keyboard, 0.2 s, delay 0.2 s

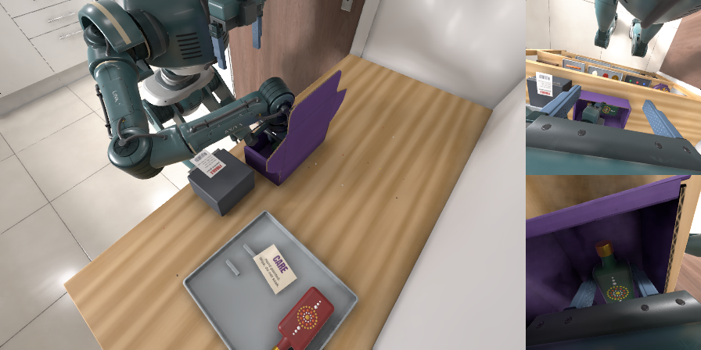R 55 524 449, 14 98 17, -75 -1 67, 58. L -57 315 575, 0 100 0, 66 0 75, 110. Base. Camera 545, -1 83 56, 100 1 0

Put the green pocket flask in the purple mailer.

R> f1 z15
